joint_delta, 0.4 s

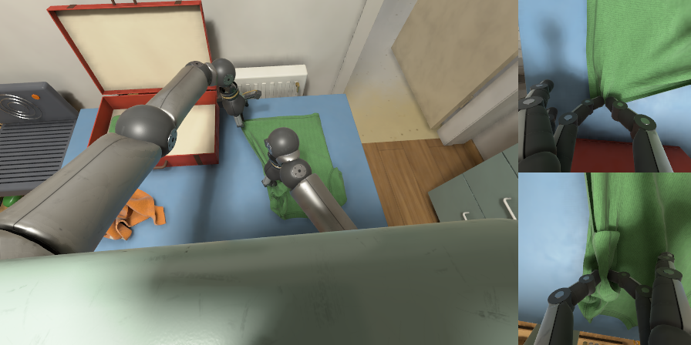R joints 1 5 -30 108 13 -106 85, 418 -92 33, 1 -2 -100, 38 -92 2, 2, tips 0 -12 144, 23 84 143, 0 8 145, -23 85 142. L joints 58 -8 -17 17 -46 -63 60, 677 14 32, 2 -17 -98, -100 0 -2, 0, tips 0 10 146, 23 -80 144, 0 -8 148, -23 -81 144. Torso joints 749. Base. Head -5 64. Camera 117 -6 734, 44 -4 -90, -8 -100 0

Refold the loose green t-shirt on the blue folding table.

R500500500501500499500498t500510496i500505497m500486493r500500500 L488494519504543488455500t500490496i500500500m500514494r500500500 B500500500
